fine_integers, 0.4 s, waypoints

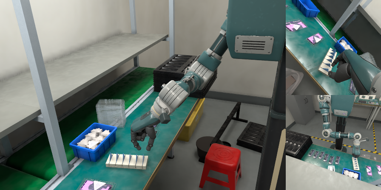R 335 275 74, 0 0 -100, 96 27 0, 7, tips 15 30 124, 15 62 125, 6 43 74, -10 40 66, -21 39 60. Base. Camera 9 900 598, 41 -81 -42, -90 -42 -6
33460,27460,7376,-18963,-25042,15,746,1499,3039,12435,1525,6248,12535,648,4323,7444,-975,4025,6627,-2135,3929,5984,0,0,0

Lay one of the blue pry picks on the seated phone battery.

33285,27664,6105,-18961,-25044,13,0,1599,3839,12235,1625,5548,12335,648,4323,7244,-975,4024,6427,-2135,3929,5884,5,2,0
